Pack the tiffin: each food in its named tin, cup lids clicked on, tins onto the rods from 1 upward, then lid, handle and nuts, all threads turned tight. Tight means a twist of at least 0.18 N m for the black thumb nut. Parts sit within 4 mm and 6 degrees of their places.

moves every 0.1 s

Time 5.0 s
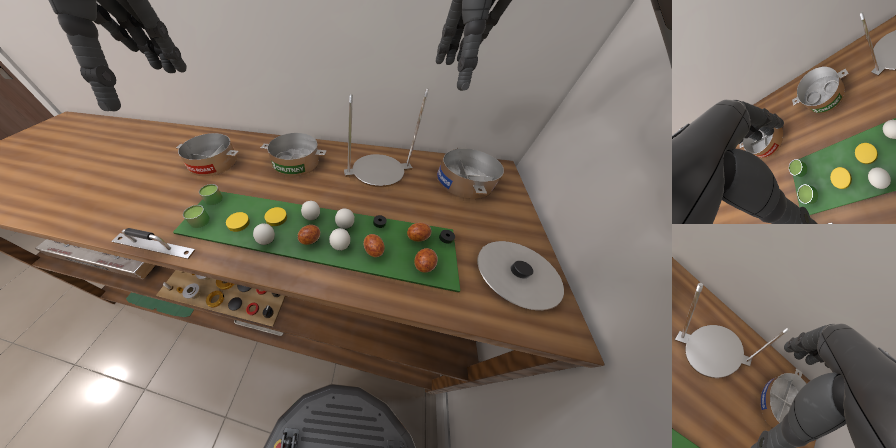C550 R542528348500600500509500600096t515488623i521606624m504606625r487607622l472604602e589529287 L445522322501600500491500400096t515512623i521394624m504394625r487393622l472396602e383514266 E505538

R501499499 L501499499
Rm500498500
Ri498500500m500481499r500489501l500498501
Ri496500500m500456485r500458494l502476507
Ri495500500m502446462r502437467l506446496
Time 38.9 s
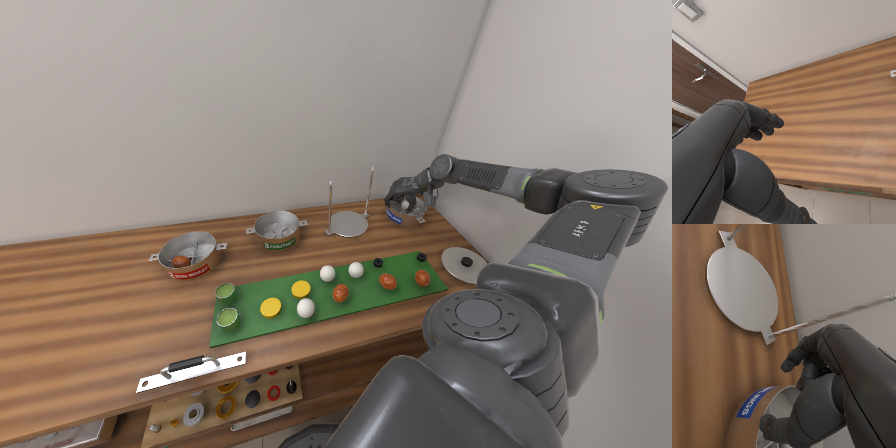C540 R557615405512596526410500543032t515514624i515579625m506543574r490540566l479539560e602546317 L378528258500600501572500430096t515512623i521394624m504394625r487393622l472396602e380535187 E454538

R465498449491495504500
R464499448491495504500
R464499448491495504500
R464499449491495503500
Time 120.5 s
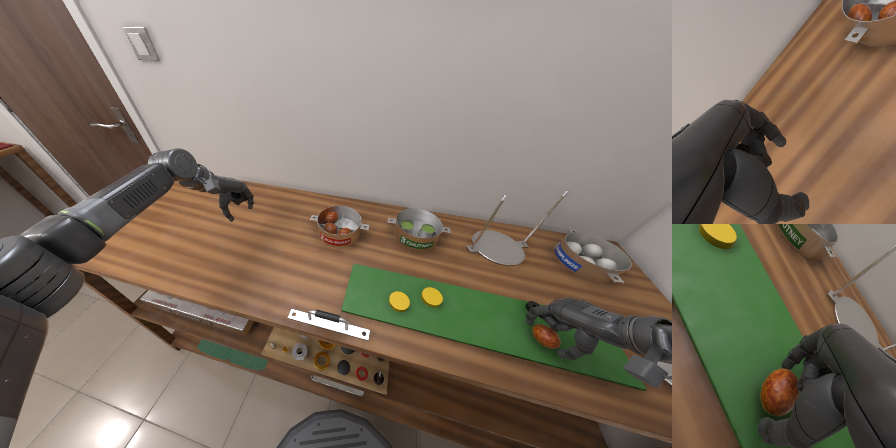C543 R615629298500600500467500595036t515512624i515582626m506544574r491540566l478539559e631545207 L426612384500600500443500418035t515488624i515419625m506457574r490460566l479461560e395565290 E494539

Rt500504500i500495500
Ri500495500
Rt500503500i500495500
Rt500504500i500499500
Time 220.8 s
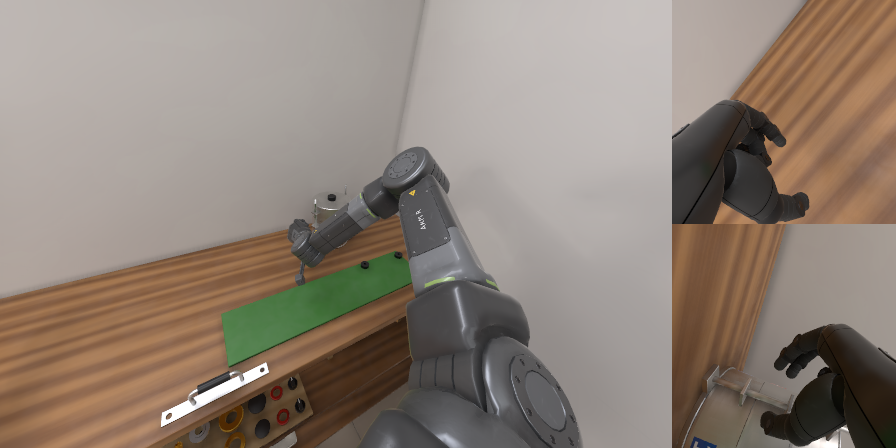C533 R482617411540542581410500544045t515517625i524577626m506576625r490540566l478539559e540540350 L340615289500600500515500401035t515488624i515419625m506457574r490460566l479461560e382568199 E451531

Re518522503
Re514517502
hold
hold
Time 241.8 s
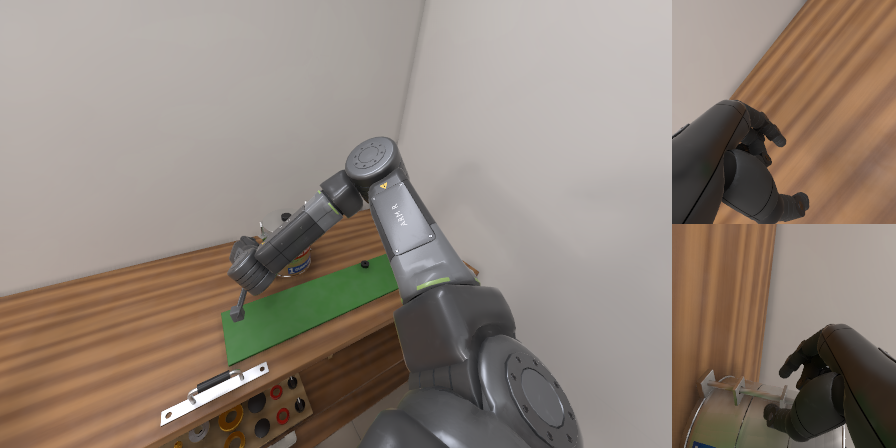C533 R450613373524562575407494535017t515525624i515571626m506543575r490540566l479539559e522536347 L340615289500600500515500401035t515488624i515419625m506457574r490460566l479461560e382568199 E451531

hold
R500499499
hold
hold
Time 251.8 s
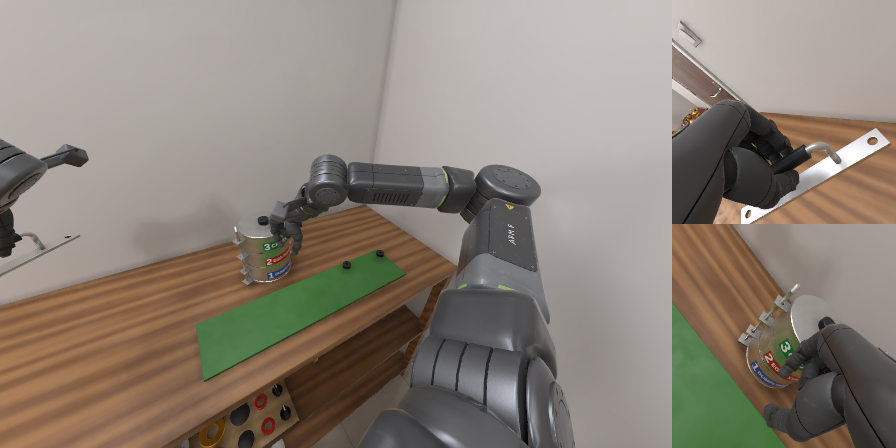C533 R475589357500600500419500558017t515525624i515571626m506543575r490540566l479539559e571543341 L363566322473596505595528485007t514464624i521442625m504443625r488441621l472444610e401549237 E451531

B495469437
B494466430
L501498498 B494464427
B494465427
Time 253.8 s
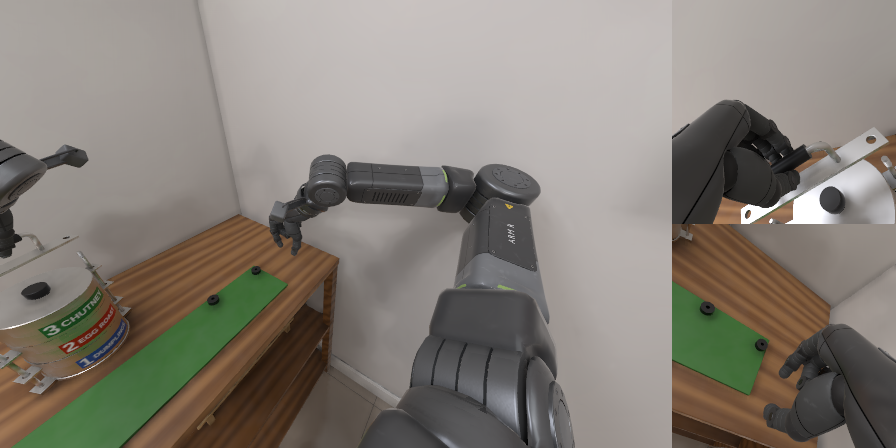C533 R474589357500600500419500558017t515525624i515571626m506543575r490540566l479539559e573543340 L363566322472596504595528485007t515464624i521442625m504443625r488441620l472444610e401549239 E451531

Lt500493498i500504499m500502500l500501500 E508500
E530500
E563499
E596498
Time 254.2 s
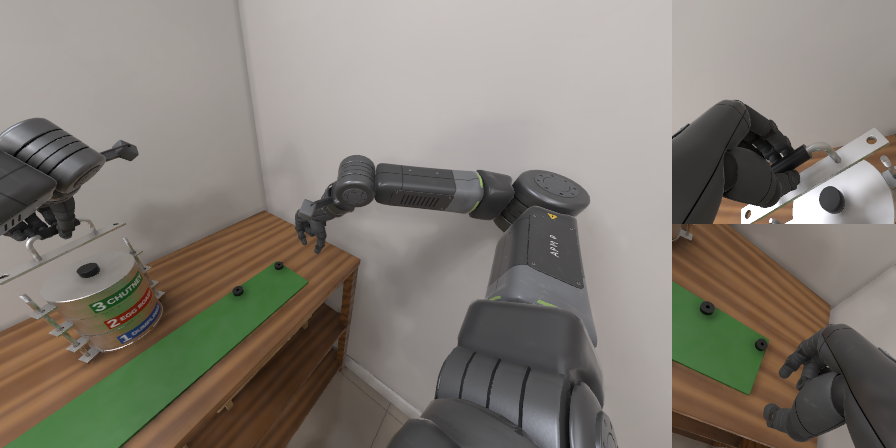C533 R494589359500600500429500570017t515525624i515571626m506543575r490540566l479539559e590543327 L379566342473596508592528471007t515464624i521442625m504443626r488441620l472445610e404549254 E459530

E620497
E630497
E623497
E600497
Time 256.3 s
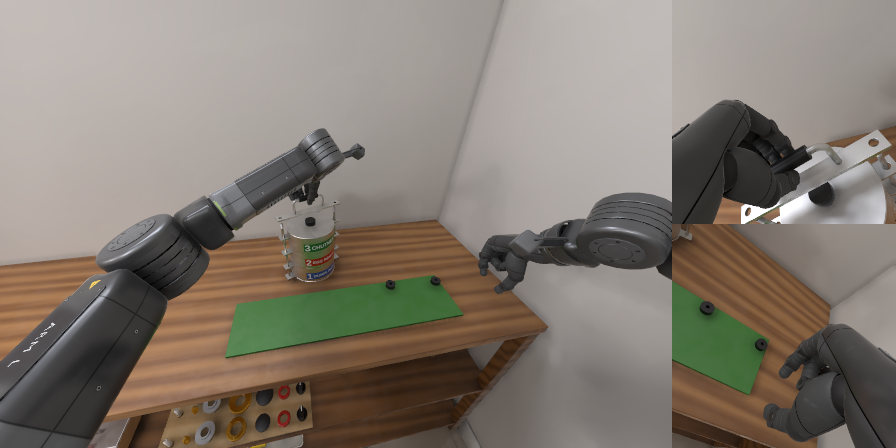C533 R580589331500600500490500600017t515525624i515571626m506543575r490540566l479539559e633543245 L479572392494597524549524416007t514464624i521442625m504443626r488438621l472446610e437554309 E499529

L498500499t501493498i499504499m500503499r500501500
L499503498
L499505498
L499504498
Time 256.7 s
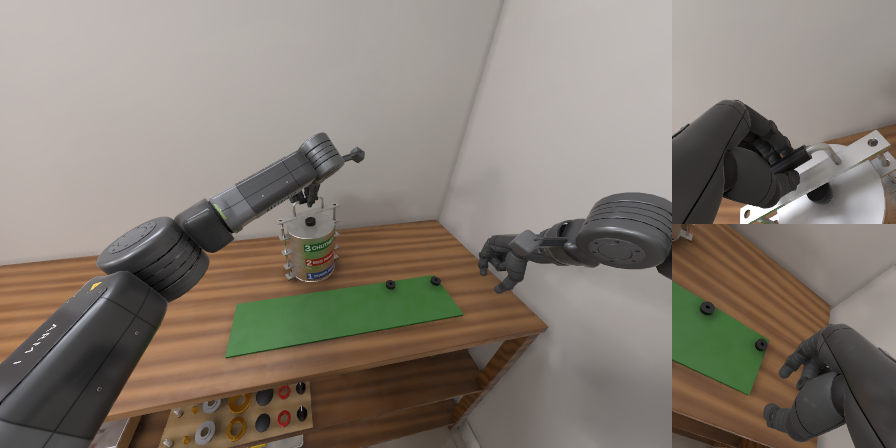C533 R580589331500600500490500600017t515525624i515571626m506543575r490540566l479539559e633543245 L479575392494597524549524416006t514464624i521442625m504443626r488439621l472446610e436555309 E499529

L499502499500499500500t500494498
L499502499500498500500i500503499m501502499
L499501499500498500500t500495499
L499500499
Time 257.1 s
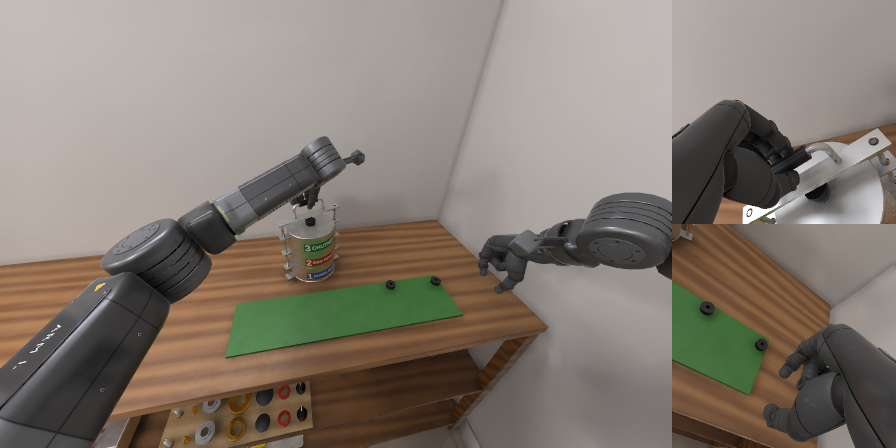C533 R580589331500600500490500600017t515525624i515571626m506543575r490540566l479539559e633543245 L479576392493597524551524417007t514465624i521442625m504443626r488439621l472446610e437556309 E499529

L499499498500502500500m500502499
L499499498500504500500
L498499499t501495499
L499500499t500496499i500502500
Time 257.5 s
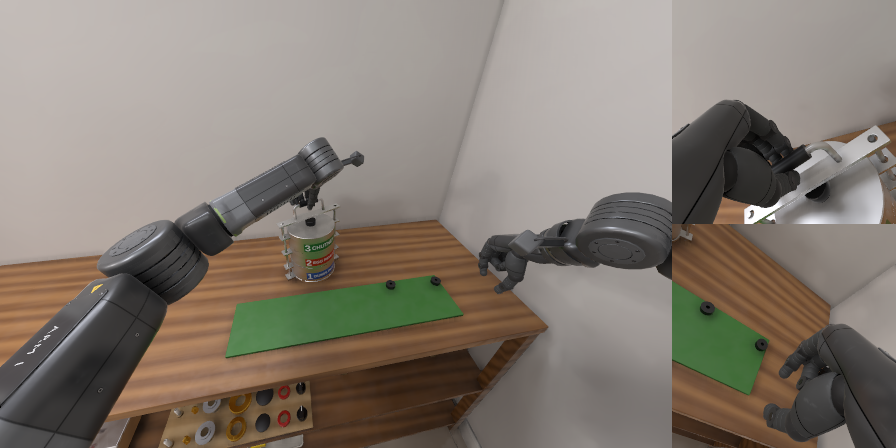C533 R580589331500600500490500600017t515525624i515571626m506543575r490540566l479539559e633543245 L479576392494597524548524416007t515465625i521442625m504443626r488439621l472446610e436557309 E499529

L499501499t500497499i500501500m500501500
L499502499500499500500
L499502499t500498499
hold
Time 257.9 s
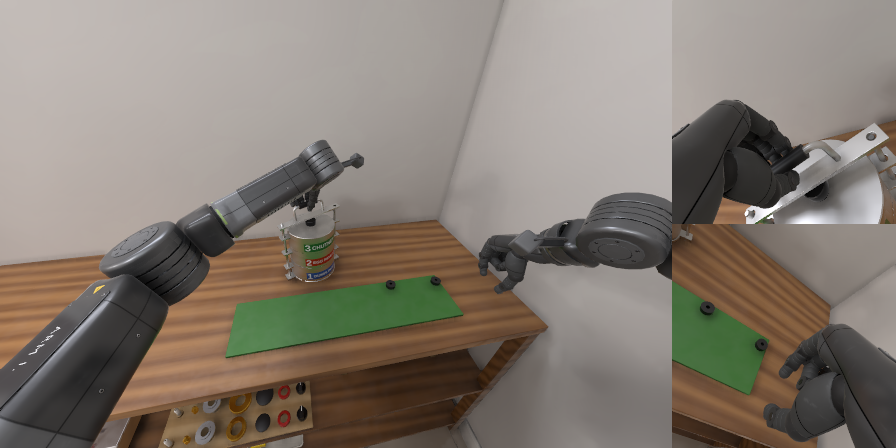C533 R580589331500600500490500600017t515525624i515571626m506543575r490540566l479539559e633543246 L479578392494597524549524416007t514465624i521442625m504443626r488439621l472446610e436557309 E499529

Lt501499500
hold
Lt501498500
L500495499500499501500
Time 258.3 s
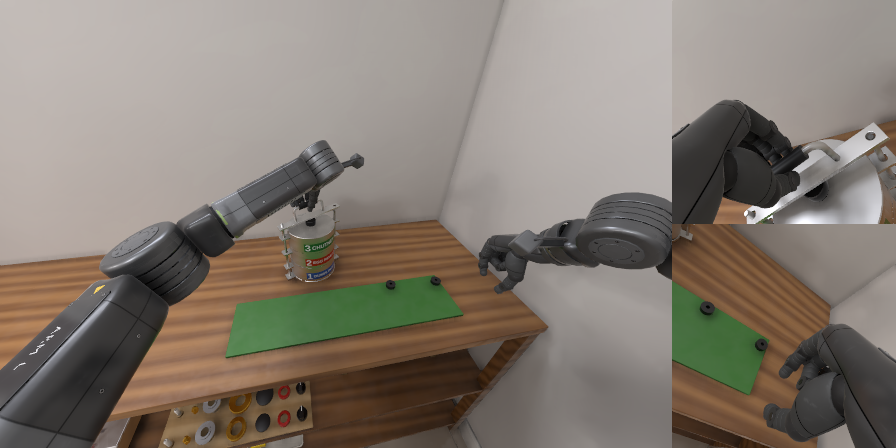C533 R580589331500600500490500600017t515525624i515571626m506543575r490540566l479539559e633543246 L479578392494597524549524416007t514465625i521442625m504443626r488439621l472446610e436557309 E499529

L500491499499498503500
L500492499499498503500
L500495499499499501500
L499498499499500501500
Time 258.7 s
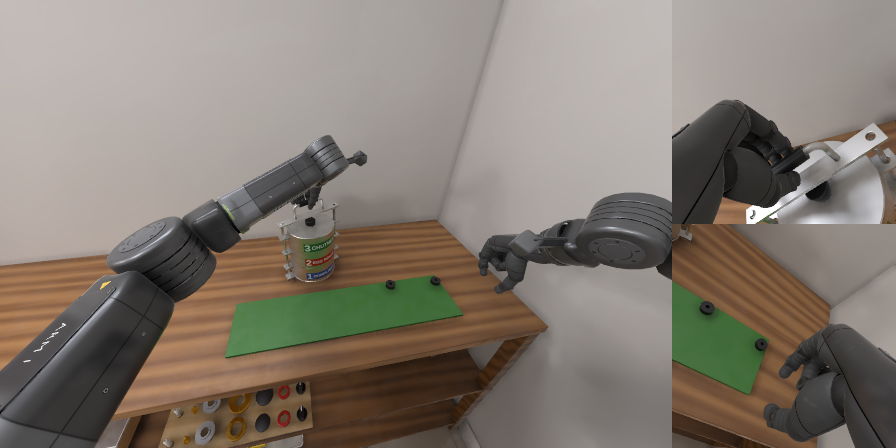C533 R580589331500600500490500600017t515525624i515571626m506543575r490540566l479539559e633543245 L480576392490597522550524417008t514465625i521442625m504443626r488439621l472446610e439555309 E499529

L499499499t501498499
L499500499499500501500
L499500500499499501500
L499499500500498501500
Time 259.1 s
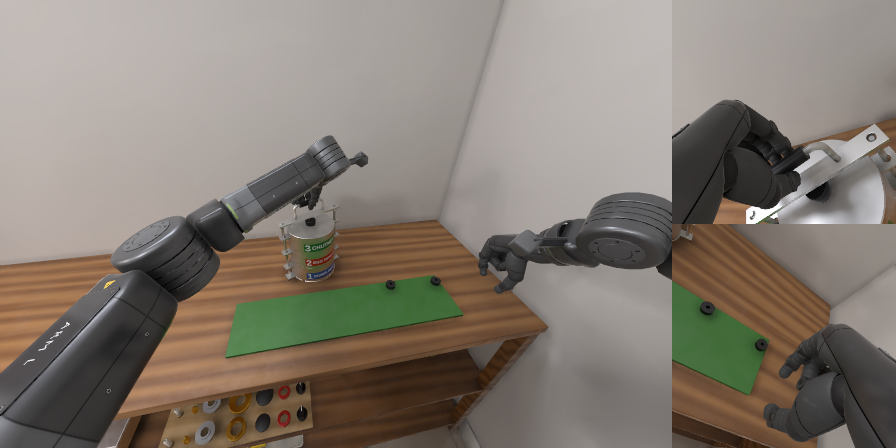C533 R580589331500600500490500600017t515525624i515571626m506543575r490540566l479539559e633543245 L480576392488597520550523417008t515466624i521442625m504443626r488439621l472446610e440555309 E499529

Lt500497499
Lt500496499m500501499
hold
Lt501495499
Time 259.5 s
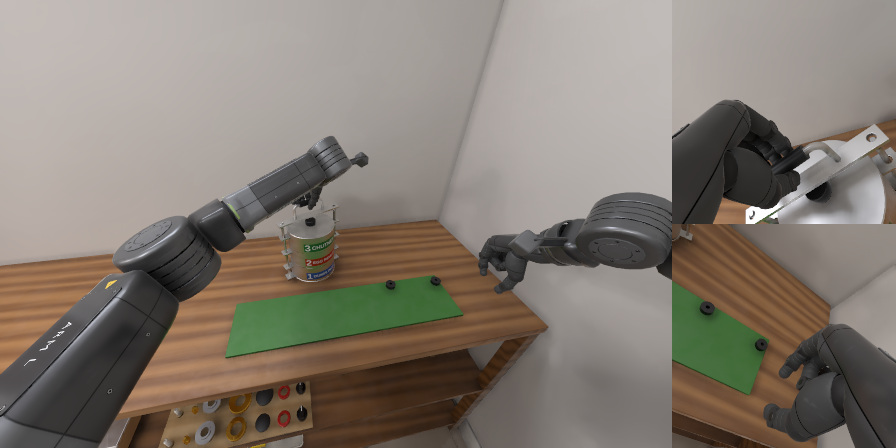C533 R580589331500600500490500600017t515525624i515571626m506543575r490540566l479539559e633543245 L480576392488597520551524417007t515465624i521442625m504443626r488439621l472446610e441555309 E499529

L500499498499502501500i500502499
L500499497499503501500m500502499
L500499497500502500500t500496499
hold
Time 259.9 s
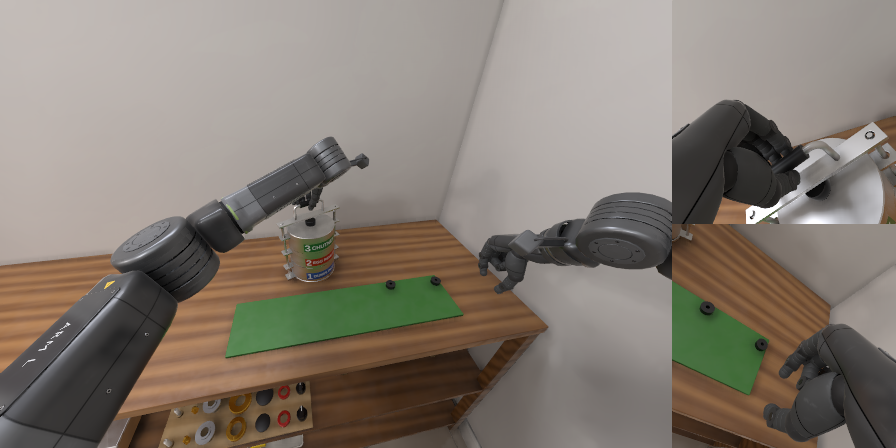C533 R580589331500600500490500600017t515525624i515571626m506543575r490540566l479539559e633543245 L480577392487597520548524416007t515464624i521442625m504443626r488439621l472446610e440555309 E499529

L499499498500501500500t500495499
L499500499500500500500
L499501500500498501500
L499500500t500496499
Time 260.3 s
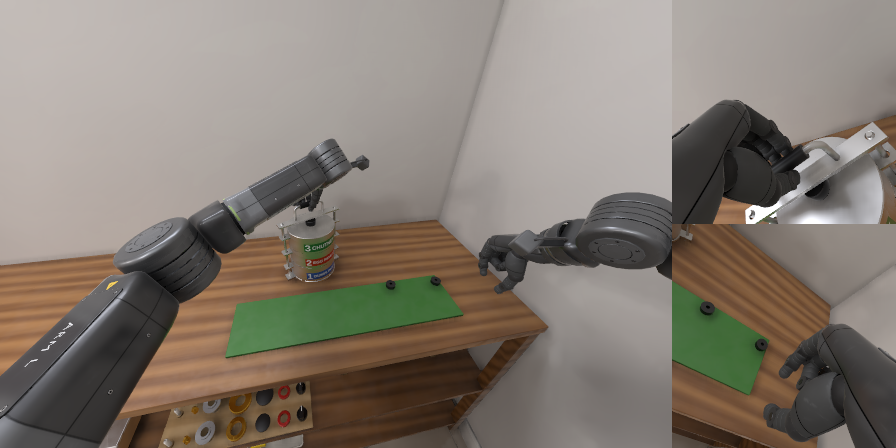C533 R580589331500600500490500600017t515525624i515571626m506543575r490540566l479539559e633543245 L480578392486597520549524416006t515464624i521442625m504443626r488439621l472446610e441556309 E499529

Lt500497499i500501500
Lt500498499m500501500
hold
Lt500498500
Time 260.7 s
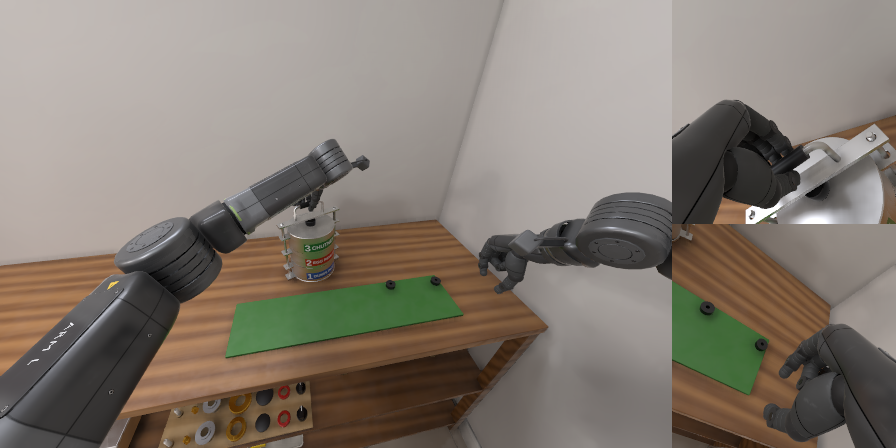C533 R580589331500600500490500600017t515525624i515571626m506543575r490540566l479539559e633543245 L480578392486597520549524416007t515465624i521442625m504443626r488439621l472446610e441555309 E499529

L499500499499501499500
L498501500498501498500
L498503500
L499503499499501499500t500498499
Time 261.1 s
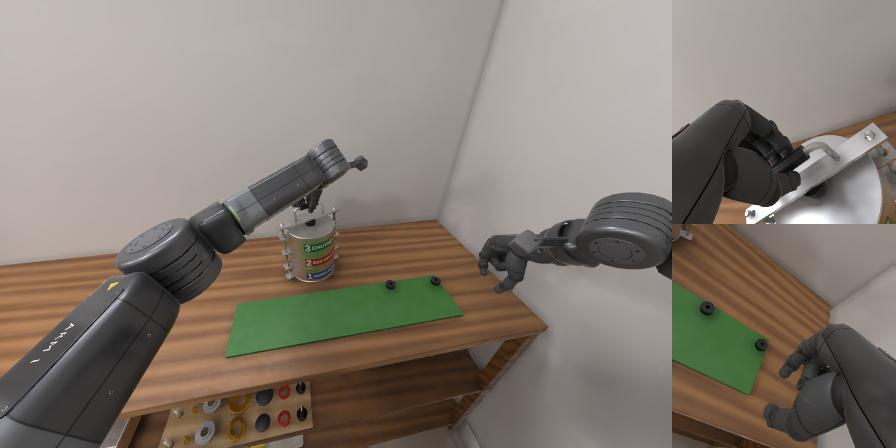C533 R580589331500600500490500600017t515525624i515571626m506543575r490540566l479539559e633543245 L480579393488598518549521415008t515465625i521442625m504443626r488439621l472446610e441556309 E499529

L499502498
hold
hold
L499500499i500501500
Lt500499500i500501500m500501500
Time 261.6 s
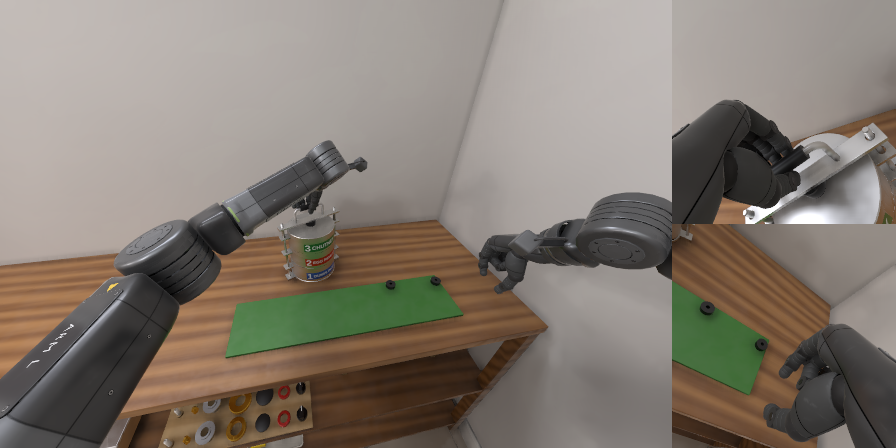C533 R580589331500600500490500600017t515525624i515571626m506543575r490540566l479539559e633543246 L480580393489598518548521415007t515465624i521442625m504444626r488439621l472446610e441557309 E499529

Lt500501500i500499500m500499500
Li500498500m500498500r500499500l500499500
Lt500502500i500497500m500497500r500497500l500497500
Lt500504500i500496500m500495500r500496500l500494500
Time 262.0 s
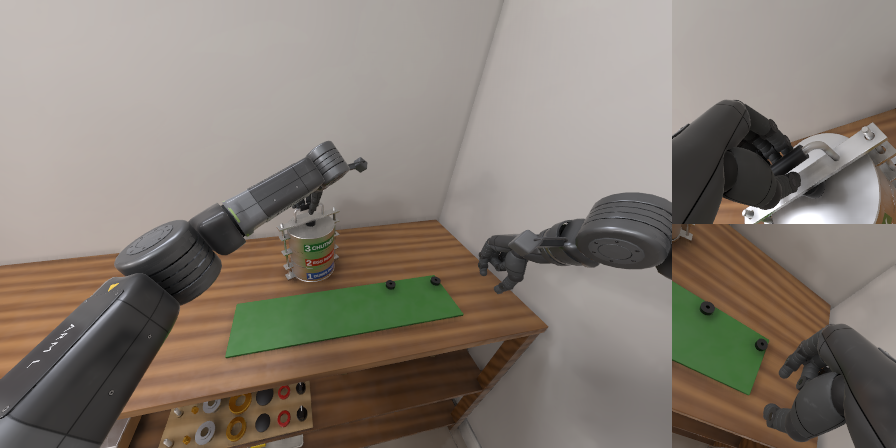C533 R580589331500600500490500600017t515525624i515571626m506543575r490540566l479539559e633543246 L480580393489598518548521415011t514467625i521440625m504441626r488437621l472444610e441557309 E499529

Lt500509500i500491500m500490500r500491500l500487500
Li500492500m500490500r500491500l500488500
Lr500495500
Li500498500r500501500l501494500
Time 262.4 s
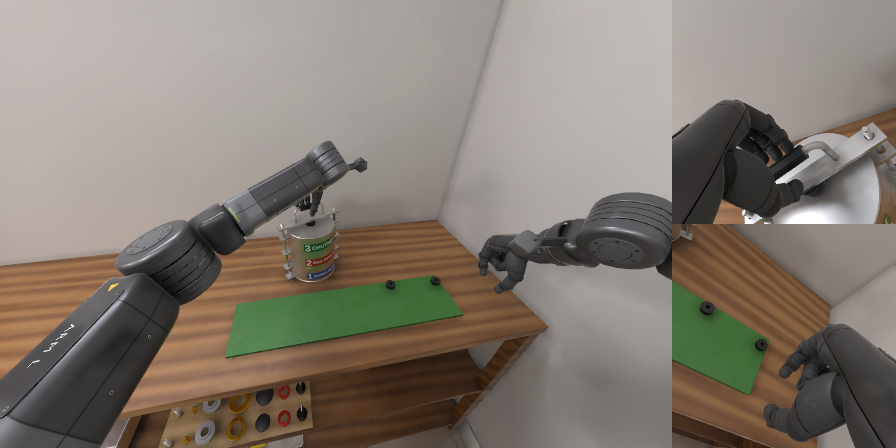C533 R580589331500600500490500600017t515525624i515571626m506543575r490540566l479539559e633543246 L480580393489598517548521415029t514475624i521431625m504431626r488429621l472431610e441557309 E499529

Lm500499499r500502500
Lr500501500
L499498499
L499490499
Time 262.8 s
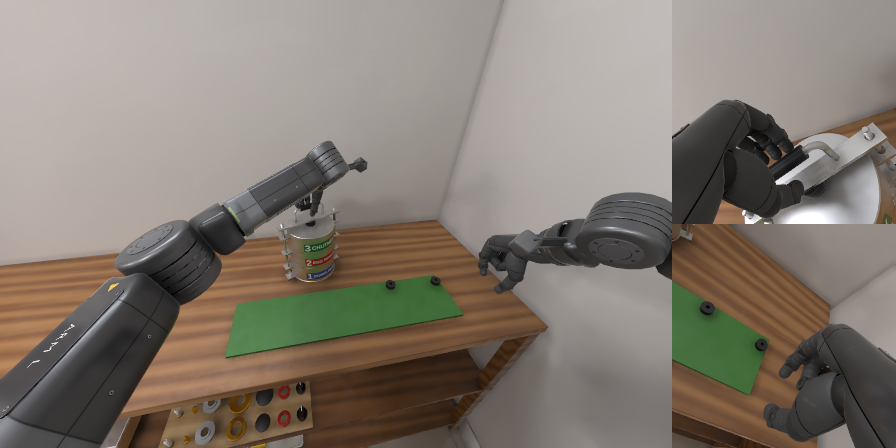C533 R580589331500600500490500600017t515525624i515571626m506543575r490540566l479539559e633543246 L480580393488598517548521415030t514475624i521431625m504430625r488430621l473428610e441557309 E499529

L499479499
L499474498e506482500
L499476498
L499485499
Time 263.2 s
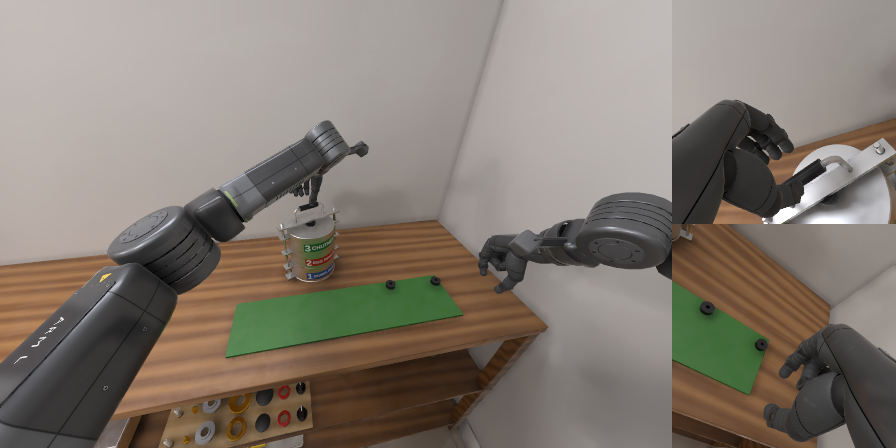C533 R580589331500600500490500600017t515525624i515571626m506543575r490540566l479539559e633543246 L480570393489598518548521415030t514475624i521431625m504430625r488430621l473428610e442551309 E499529

L499494499
hold
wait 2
Lt501503501i500496501m500499501
Lt500513502i501485502m500491502r500509495l500503499
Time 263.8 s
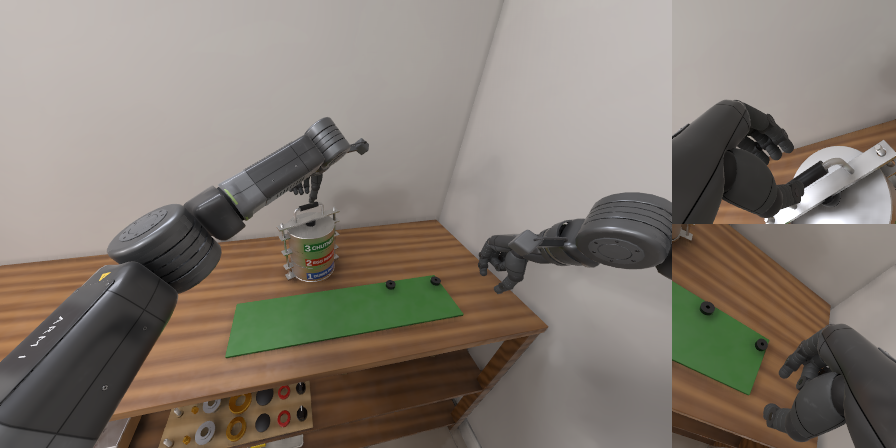C533 R580589331500600500490500600017t515525624i515571626m506543575r490540566l479539559e633543246 L480570393489598518548521415031t515476625i521430626m504430625r488430621l473428610e442550309 E499529

Lt500525501i502475501m501479502r501526479l504520491
Lt500530498i502474499m502470500r502527462l507532472
Lt501523496i502479496m502474498r504515457l505526458
Li501489497r501505469l503510465
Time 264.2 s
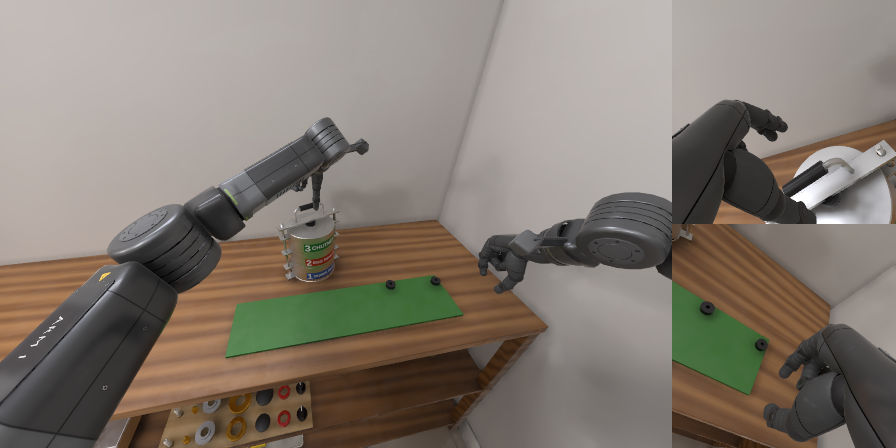C533 R580589331500600500490500600017t515525624i515571626m506543575r490540566l479539559e633543246 L480570393489598517548521415093t515507624i523398626m506400627r490459582l479461580e442550309 E499529

Lr500501485l500500483
Lt500502500r500500495l501500495
Lr500500498l501500498
Lt500494502i500499500m500502500l500500496
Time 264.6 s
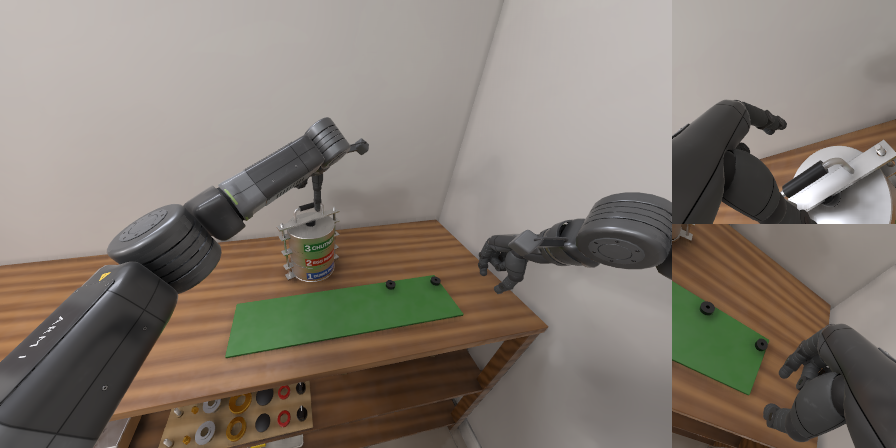C533 R580589331500600500490500600017t515525624i515571626m506543575r490540566l479539559e633543246 L480570393489598517548521415096t515512623i524398625m506394625r490460567l479462563e442550309 E499529

L508498495500501500500t500486501i500505500m500508500l500499497
L521498490500503499500t500485501i500510500m500512500
L536498484500506497500t500489500i500510500m500512500
L548499479499509496500t500490500i500510500m500512500e517497499
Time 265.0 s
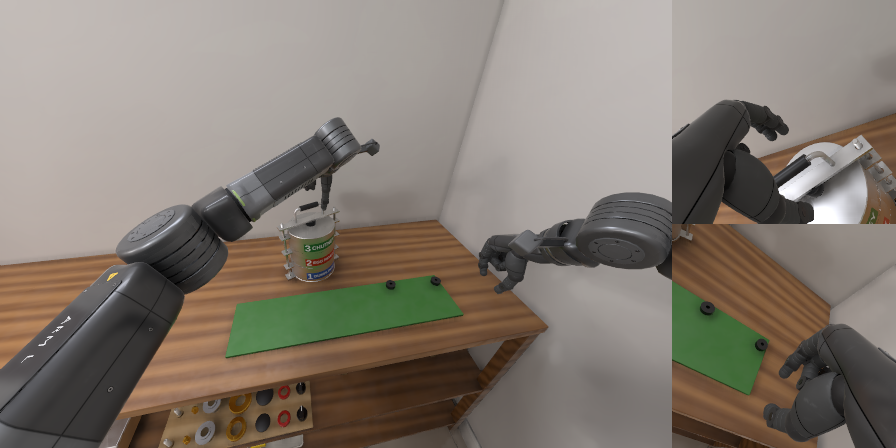C533 R580589331500600500490500600017t515525624i515571626m506543575r490540566l479539559e633543245 L489570389491598518545520413075t515496625i523408626m506406625r490460566l479461560e446550309 E499529

L555499476498511495500t500488500i500510500m500512500e518487497
L556499476498513494500t500488500i500510500m500512500e515478495
L549504478498514493500i500510500m500511500e509482496
L540511481497514493500t500498500i500504500m500505500e505487497
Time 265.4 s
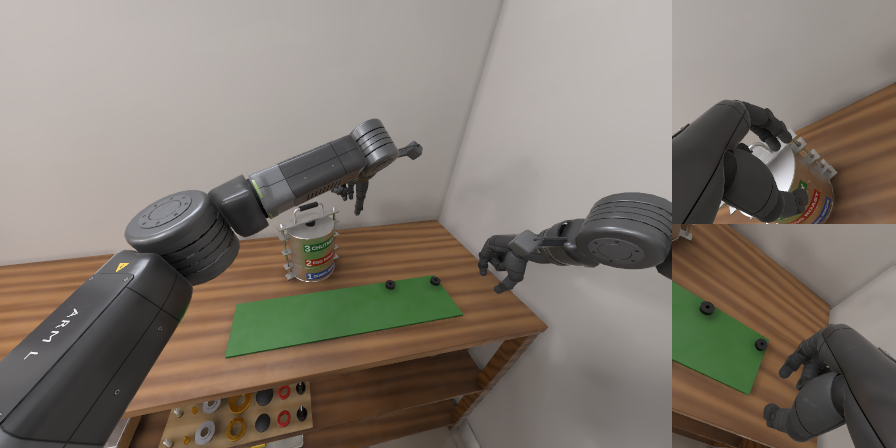C533 R580589331500600500490500600017t515525624i515571626m506543575r490540566l479539559e632543246 L512571380502599516529515405048t515483625i523420626m506421625r490460566l479461560e451544308 E499529

L533524485497515494500t500498500i500505500m500504500e501500500
L529534488497515494500t500494499i500504499m500503499r500500499l500500499
L525547489496516493500t499500500i500502500m500501500l500501500
L523553490495516493500t500501500l500501500
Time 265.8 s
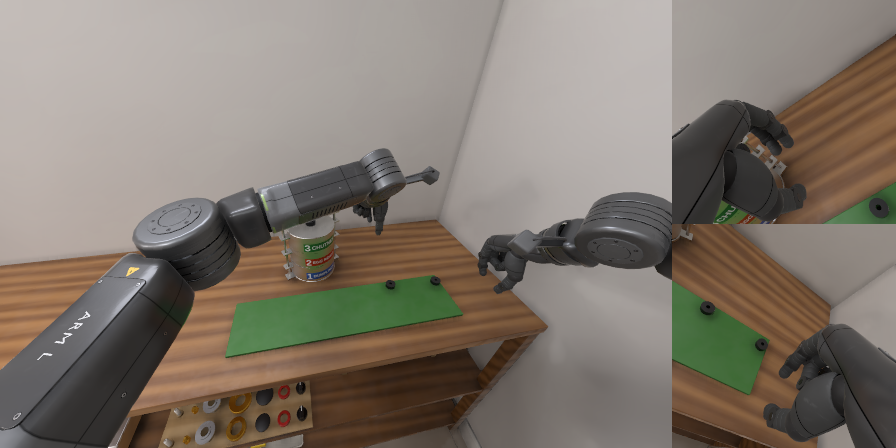C533 R580589331500600500490500600017t515525624i515571626m506543575r490540566l479539559e632542246 L527585374514599509508508401039t515480624i523425625m506425625r490460566l479461559e451549309 E499529

L521557491495515494500t500502500l500500501
L521557491496514495500e503534500
L521556490497512496500e507532498
L519552491497510496500e511529497
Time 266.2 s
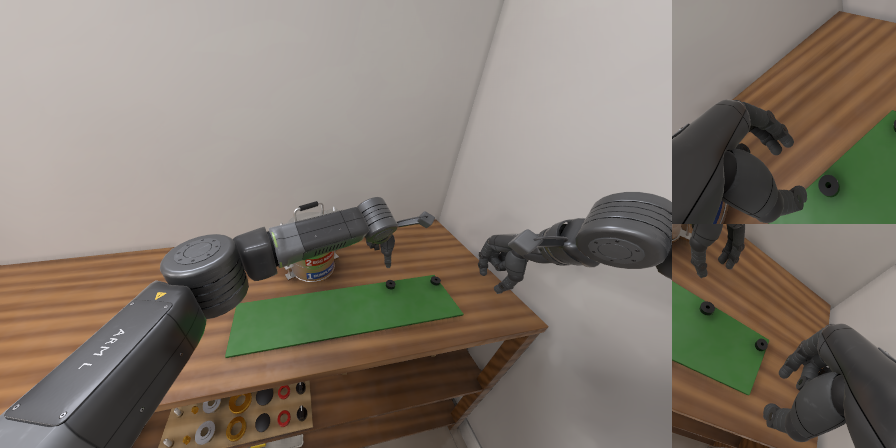C533 R580589331500600500490500600017t515525624i515571626m506543575r490540566l479539559e633543246 L537610370521598499487501401042t515482624i523424626m506425625r490460566l479461560e452564309 E499529

L513543493498506497500e510525496
L505530497500503499500
L500515499r500500501
L499505499500500500500
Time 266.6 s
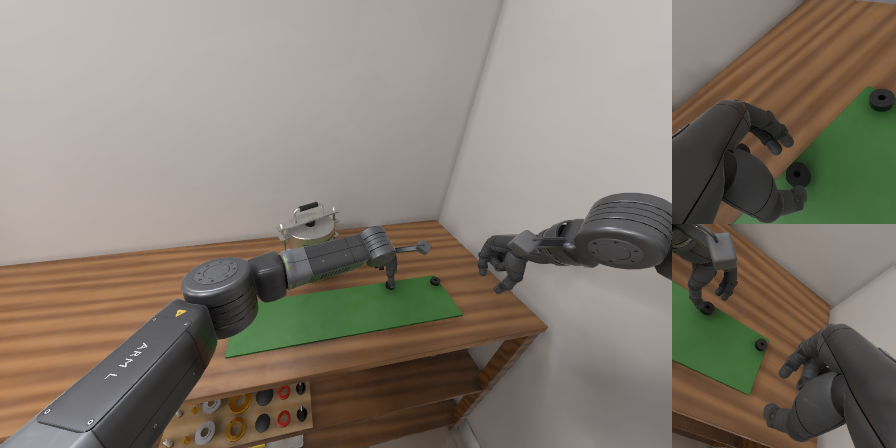C533 R580589331500600500490500600017t515525624i515571626m506543575r490540566l479539559e632543246 L540625368523597495481500402042t515482624i523424626m506425625r490460566l479461560e454573308 E499529

hold
hold
hold
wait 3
L499507499
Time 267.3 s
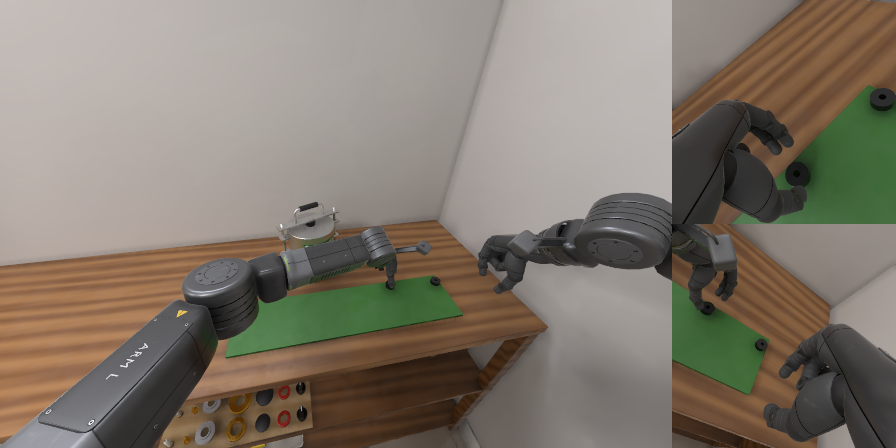C533 R580589331500600500490500600017t515525624i515571626m506543575r490540566l479539559e633543246 L541625368523597495481500402042t515482624i523424626m506425625r490460566l479461560e455573308 E499529

L499515500500500499500
L499518499
L499515499
L499508499
